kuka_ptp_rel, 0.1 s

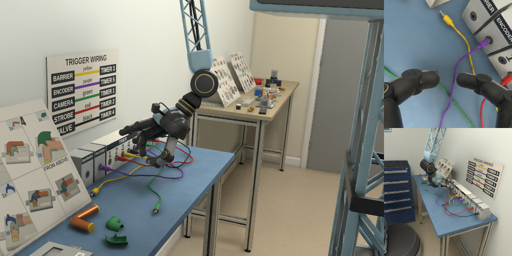R joints 36 78 -2 120 -55 -47 47, 508 -145 948, 49 36 -79, 77 -60 21, 23, tips 0 -24 158, 30 125 157, 0 22 160, -30 125 157. Torso joints 915. Camera 48 921 1350, 28 -93 -25, -95 -30 6

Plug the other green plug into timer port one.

PTP_REL {A1 -1.51, A2 -0.04, A3 -0.71, A4 0.00, A5 -3.50, A6 1.59, A7 -1.06}
GRIP(23.1)
